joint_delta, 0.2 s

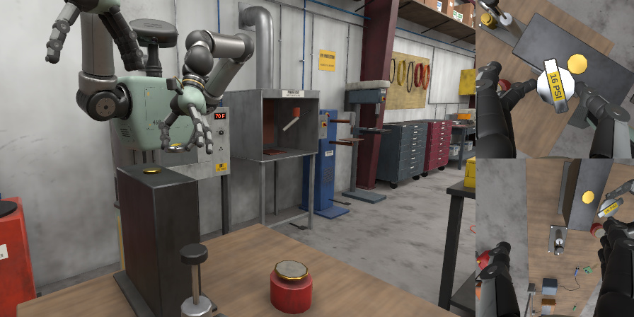R joints 158 3 139 76 68 78 118, 512 -419 566, 0 0 -100, 0 100 0, 126, tips 0 -75 145, 23 74 147, 0 74 147, -23 74 147. L joints 124 -6 -105 82 -45 25 -151, 511 -245 386, 13 -45 -88, -96 -27 0, 53, tips 0 38 145, 23 -79 145, 0 -33 146, -23 -78 145. Torso joints 862. Camera 1084 -673 474, -65 74 -18, 75 66 -2

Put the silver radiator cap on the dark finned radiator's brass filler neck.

L499462510482498492520486t500493499i500500500m500509498r500500500
